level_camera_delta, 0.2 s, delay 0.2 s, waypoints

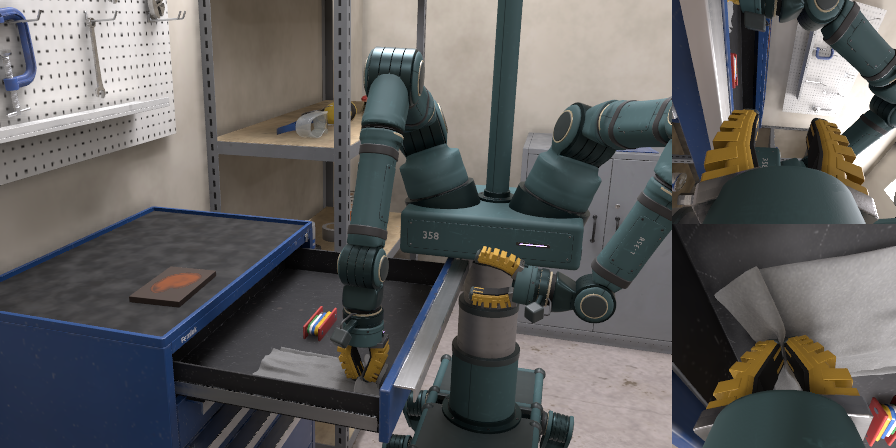R 47 587 1046, 2 100 0, -95 2 32, 1. L 257 445 1138, -94 -9 31, 9 -100 -3, 52. Camera 604, 0 29 96, 100 0 0

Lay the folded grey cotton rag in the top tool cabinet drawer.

R498502500500499503520 L499500500500499501499
